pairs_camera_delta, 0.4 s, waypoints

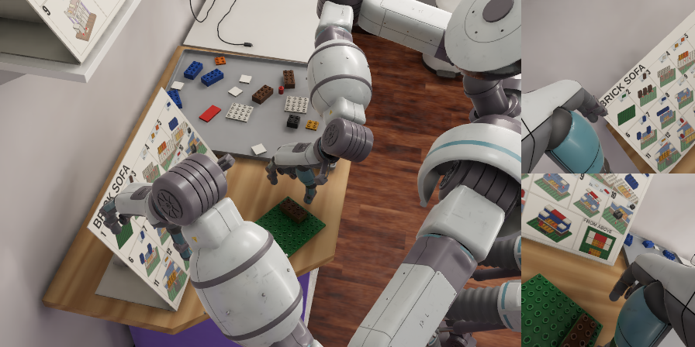R 73 36 1466, -2 65 76, -81 -45 37, 53, tips 21 8 153, 21 107 154, 9 56 85. L -193 113 1075, -1 66 75, 87 37 -32, 119, tips 21 14 152, 30 -130 154, 6 -130 154. Base. Camera 1183, 1 -66 -75

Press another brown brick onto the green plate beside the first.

R: position x=-24 y=-113 z=+83 rotation rx=-0.3 ry=-18.9 rz=-21.1 grip=+1 thumb thumb_x=+0 thumb_y=+0 thumb_z=+0 index index_x=+0 index_y=+1 index_z=+0 middle middle_x=+0 middle_y=-1 middle_z=+8 | L: position x=+0 y=+0 z=+1 rotation rx=-0.1 ry=+0.0 rz=-0.1 | base forward=+0 left=+0 turn_left=+0.0
